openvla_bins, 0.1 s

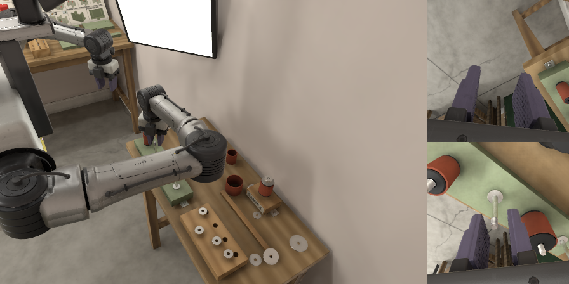R -200 -9 1074, -6 74 67, 98 17 -10, 24. L -403 -216 1168, -6 73 68, 97 20 -14, 39. Base. Camera 842, 6 -74 -67

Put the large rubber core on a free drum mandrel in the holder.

141 121 127 128 128 128 174 128 128 128 128 128 128 106 128 128 128
